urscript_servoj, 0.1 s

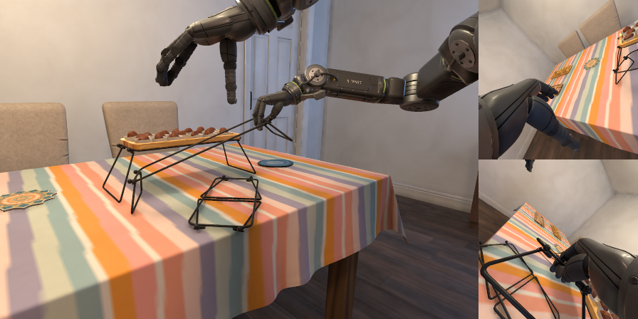R joints -33 69 37 110 -83 42 153, 469 -428 198, 35 15 -92, 84 38 38, 0, tips 11 46 100, 18 42 105, 2 39 104, -10 38 102, -23 44 91. L joints 118 8 -110 100 61 -72 101, 552 -63 293, 26 0 -97, -97 0 -26, 81, tips 13 10 103, 18 -89 104, 3 -90 105, -11 -90 102, -24 -88 86. Torso joints 686. Camera 450 371 286, 10 -97 -22, -99 -10 1
servoj([-0.5832, 1.1996, 0.6540, 1.9138, -1.4520, 0.7259, 2.6682]) # right
rq_move(255) # right
set_thumb([0.011, 0.046, 0.100]) # right
set_index([0.018, 0.042, 0.105]) # right
set_middle([0.002, 0.039, 0.104]) # right
set_ring([-0.010, 0.038, 0.102]) # right
set_little([-0.023, 0.044, 0.091]) # right
servoj([2.0598, 0.1399, -1.9285, 1.7398, 1.0658, -1.2611, 1.7590]) # left
rq_move(0) # left
set_thumb([0.013, 0.010, 0.103]) # left
set_index([0.018, -0.089, 0.104]) # left
set_middle([0.003, -0.090, 0.105]) # left
set_ring([-0.011, -0.090, 0.102]) # left
set_little([-0.024, -0.088, 0.086]) # left
set_torso([0.686])

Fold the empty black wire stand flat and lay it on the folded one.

servoj([-0.5770, 1.1774, 0.6899, 2.0818, -1.6988, 0.6042, 3.0024]) # right
set_thumb([0.018, 0.072, 0.081]) # right
set_index([0.016, 0.023, 0.094]) # right
set_middle([0.004, 0.030, 0.099]) # right
servoj([2.0598, 0.1410, -1.9282, 1.7410, 1.0651, -1.2611, 1.7600]) # left
